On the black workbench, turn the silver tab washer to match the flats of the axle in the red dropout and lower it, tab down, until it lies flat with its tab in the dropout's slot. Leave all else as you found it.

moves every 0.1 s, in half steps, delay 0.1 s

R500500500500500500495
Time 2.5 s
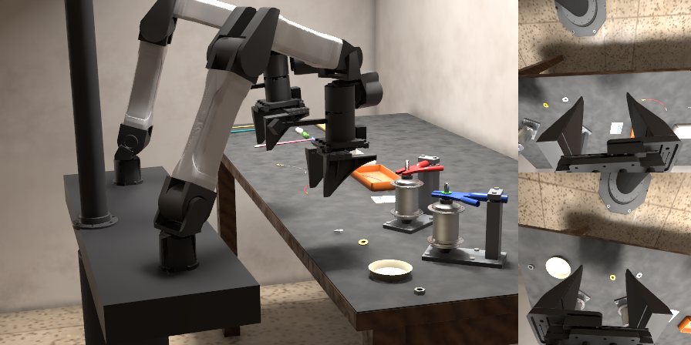C514 R526610653500600501471499596075 L499603725500600501473499596075

R503502505504490498500
R506502515508472496495
R513506531516452493500
R521508548523434490496
R527512563527422488500
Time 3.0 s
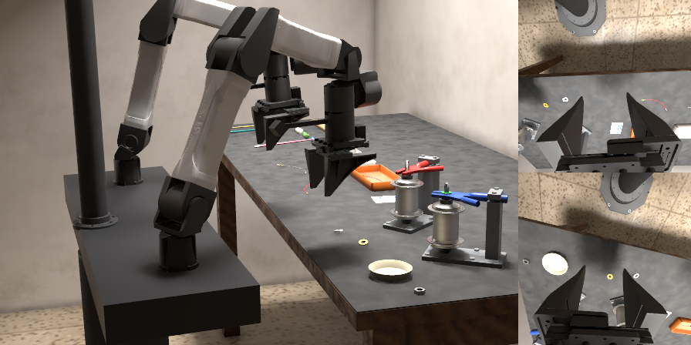C514 R526611654501600504461497592061 L499603725500600501473499596075

R530514571531414487495
R531516573531410487500
R532516575533408485496
R531518576533408485500
R527520575533408485495
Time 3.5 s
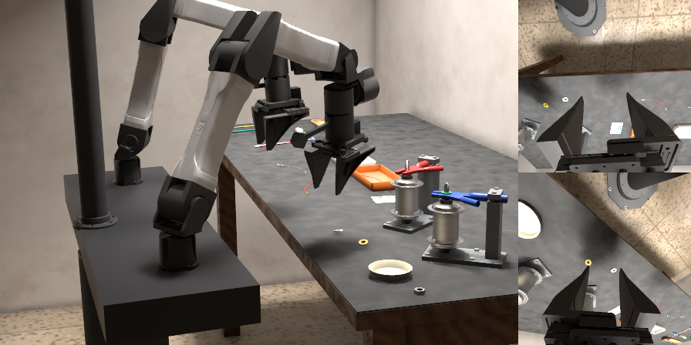C514 R531613665502598520423489563052 L499603725500600501473499596075

R525524574533408485500
R525526574533408485496
R525530574534406486500
R524534573535406485495
R520536570535406485500
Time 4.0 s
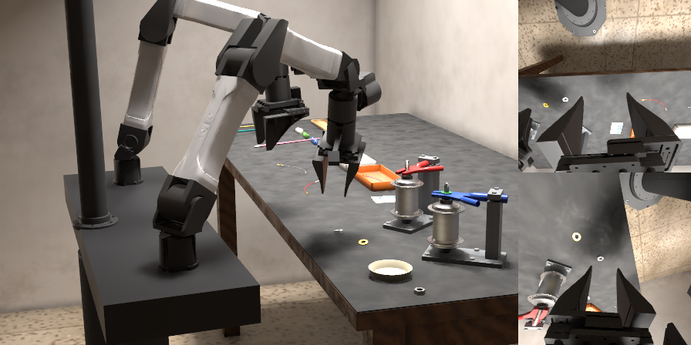C514 R535618677495593535402489516038 L499603725500600501473499596075

R517538568535406485500
R517538562533412485500
R513534554530422488500
R509530540523440490500
R505522529
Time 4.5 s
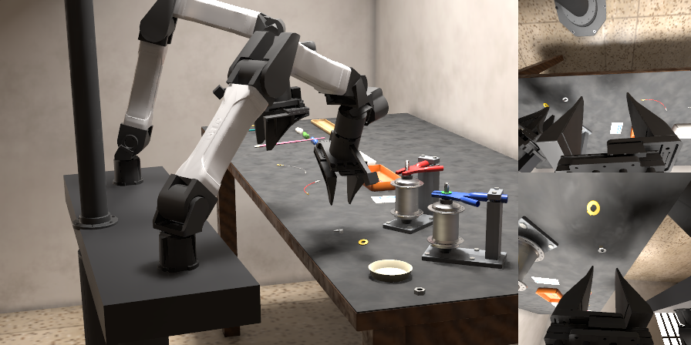C514 R539626686482588545405497468038 L499603725500600501473499596075

R499516520
R500508513
hold
hold
R498506506504496501497
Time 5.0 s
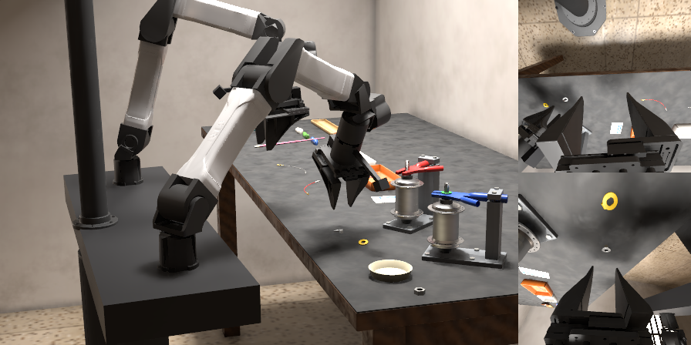C514 R539628689479586546410501456038 L499603725500600501473499596075

R493522512504494501500
R487544520509494502500
R486560524510492500500
R490564525513492500500
R500554526
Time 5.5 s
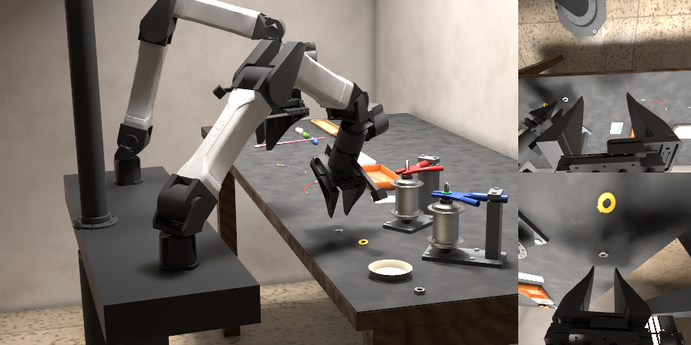C514 R537634690476585546411500454035 L499603725500600501473499596075

R505540522
R506524518
R504512514
hold
R501504508
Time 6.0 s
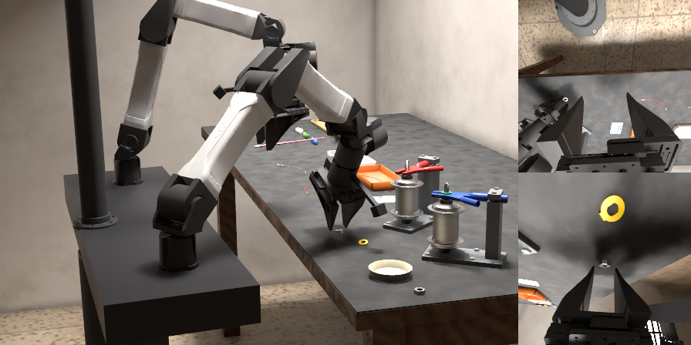C514 R537640692476584549412503453035 L499603725500600501473499596075

hold
hold
R499508504503498500500
R497512503
R497514503
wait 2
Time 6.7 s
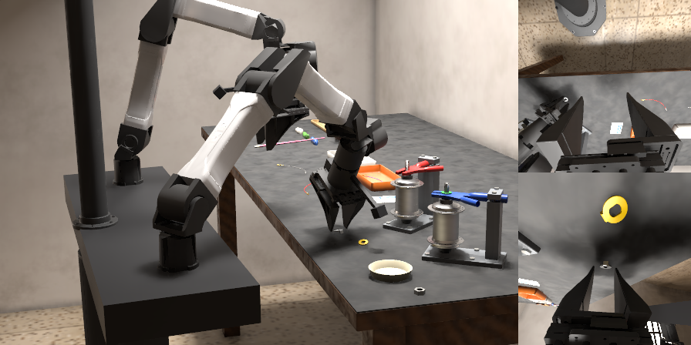C514 R537641692477584550412503453035 L499603725500600501473499596075

R499506504
hold
hold
R497504503503498500496
hold
hold
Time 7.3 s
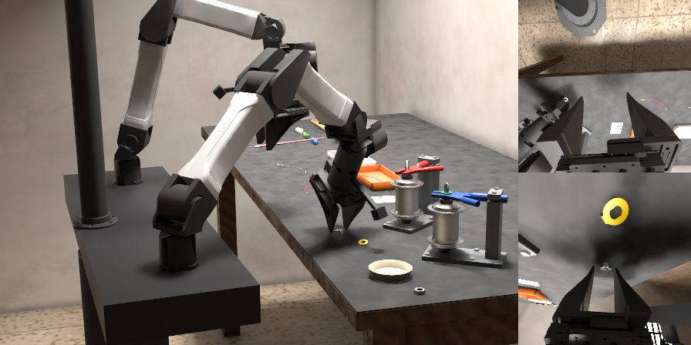C514 R537641692477583550412504453035 L499603725500600501473499596075

R502504504503498500496
hold
R503504505501498498496
hold
R503504505503498497496
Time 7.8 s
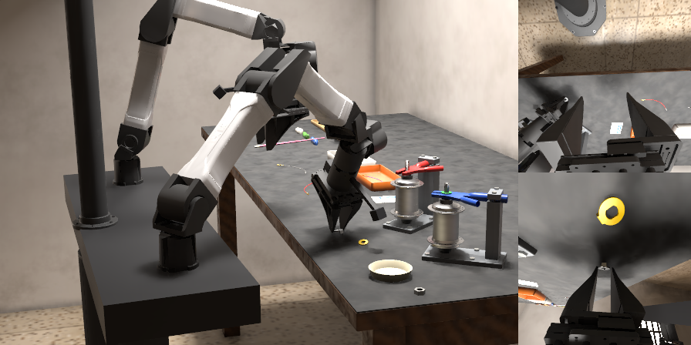C514 R537641692476583550412503453023 L499603725500600501473499596075

R503504505
R503504505503498497496
hold
hold
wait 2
R506488505505516497492
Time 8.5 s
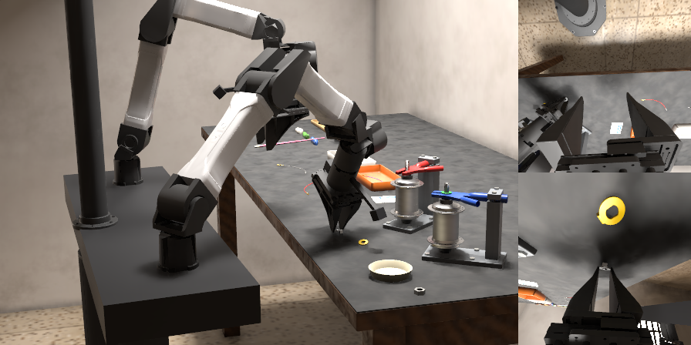C514 R537641692476583550412503453019 L499603725500600501473499596075

R509470508509536495500
R512440507512558494500
R524408512516576493500
R539382519520588491500
R549368519522596489500
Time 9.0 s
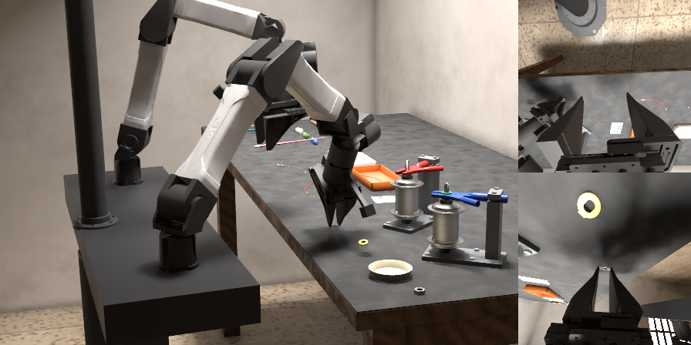C514 R535636691486582555405505468019 L499603725500600501473499596075

R560366518520600491500
R571368514521600493500
R586380508519602495500
R599392505519602495500
R613410503519602495500
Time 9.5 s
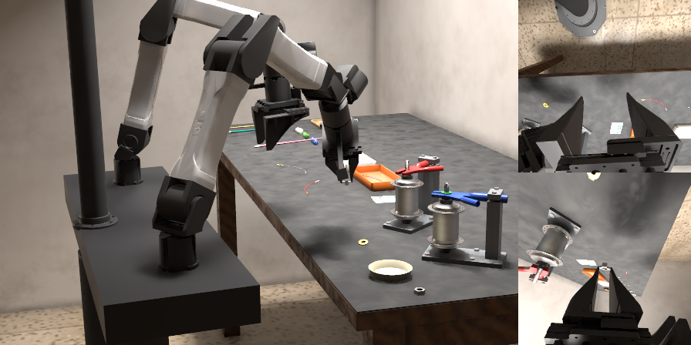C514 R544612694522575563403511521019 L499603725500600501473499596075

R622432498518598497500
R620464491513588500500
R608488484507576503500
R582502484503554505500
R557510484501536506500
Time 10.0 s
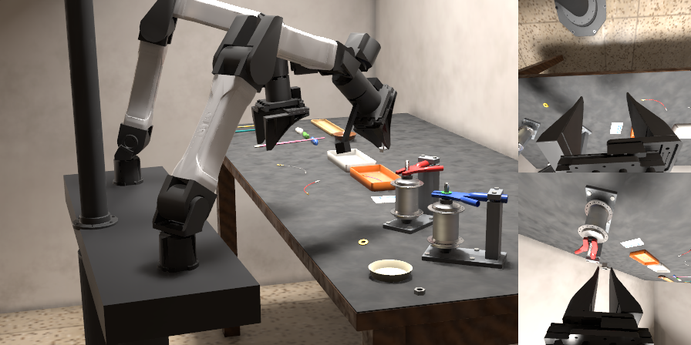C514 R566597697556565552427509567019 L499603725500600501473499596075

R530514485
hold
hold
hold
R505518497496504502500
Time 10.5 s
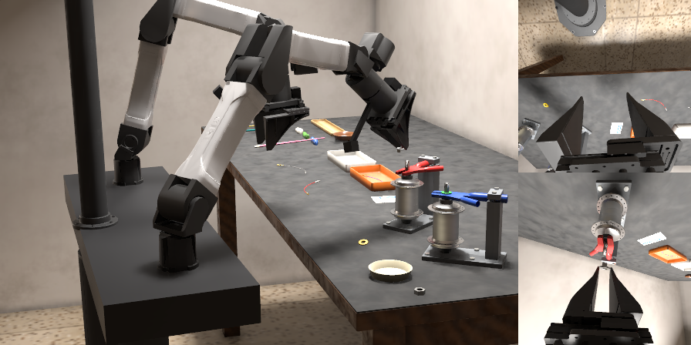C514 R574598695562565544437507577019 L499603725500600501473499596075

R512528497494504501500
R517536498492504501500
R517536498492504501500
R515528497
R511520496
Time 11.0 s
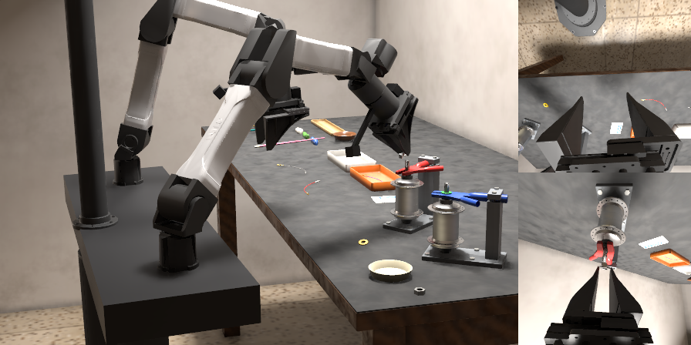C514 R575602696562566542438508578019 L499603725500600501473499596075

R507514495
hold
R502506494
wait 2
R507498498498502496500
R510494500502502494500
R512494502
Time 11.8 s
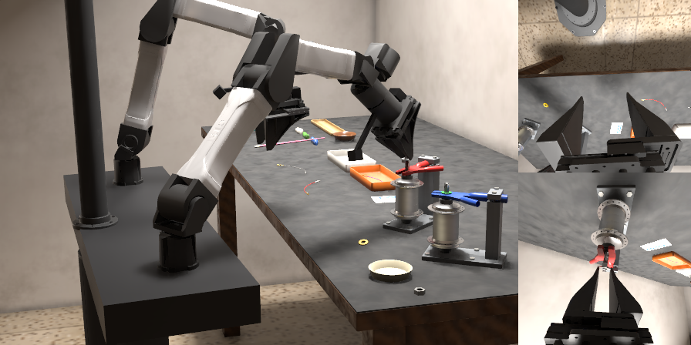C514 R576604696562567541438509578019 L499603725500600501473499596075

hold
R509494502502500494500
R507498501
hold
hold
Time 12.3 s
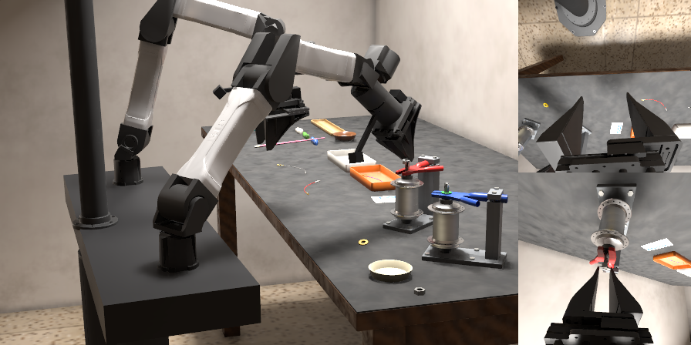C514 R577604696563566542439509579019 L499603725500600501473499596075

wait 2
R505498497
R505506497
R505512497
R505516497
R505514497
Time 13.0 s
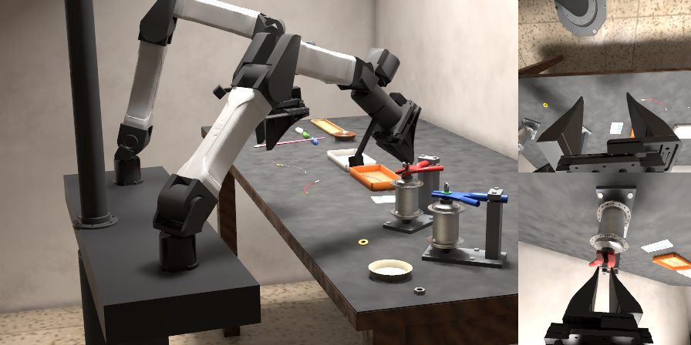C514 R577606696563565542439509579019 L499603725500600501473499596075

R505514497
R505510497498502499500
hold
R503508497
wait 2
R505506497497502497519
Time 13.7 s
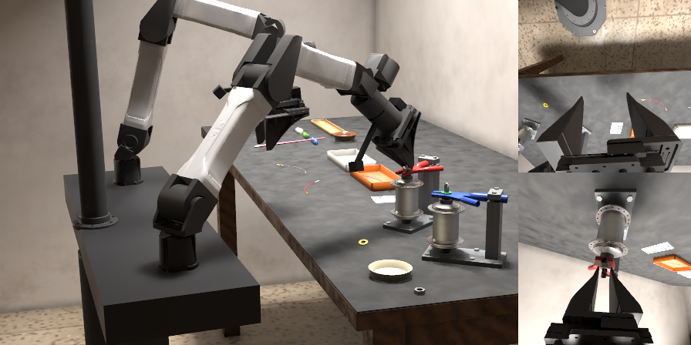C514 R577609696563565542439509579019 L499603725500600501473499596075

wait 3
R498500499
R497486497
R488466490
R474444482499500502500
R463430473
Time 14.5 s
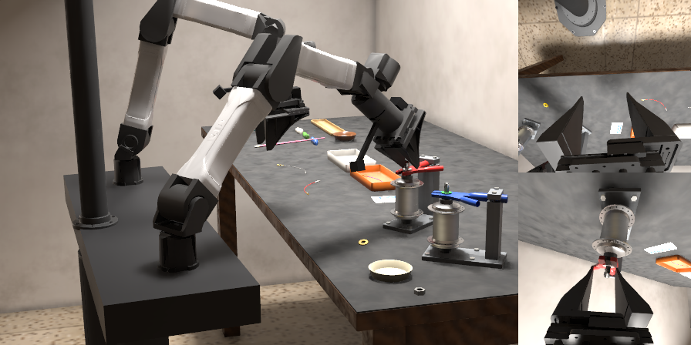C514 R577608696564565541439510579038 L499603725500600501473499596075

R455434469
R457452468497500503500
R461470471
R472482477
hold
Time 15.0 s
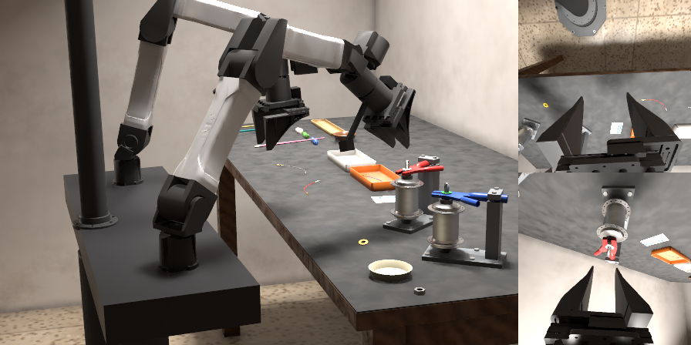C514 R571596692564564542439510578038 L499603725500600501473499596075

hold
hold
hold
hold
hold
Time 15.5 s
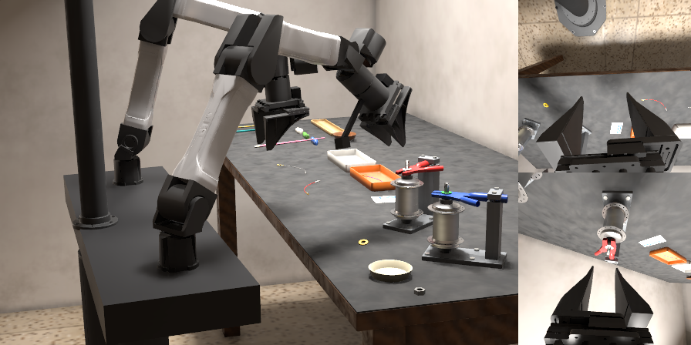C514 R569595690564565542438510578038 L499603725500600501473499596075

hold
hold
hold
hold
hold
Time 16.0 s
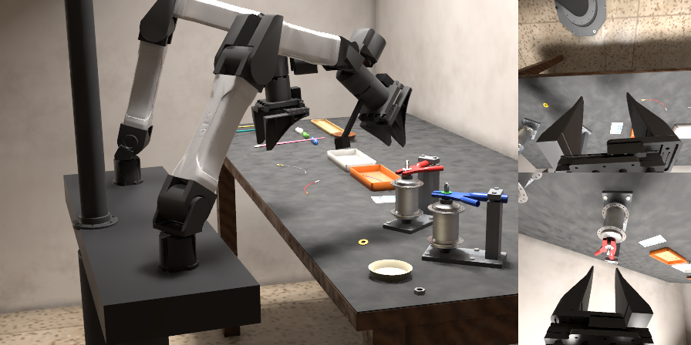C514 R569595690564565542438510578038 L499603725500600501473499596075

done
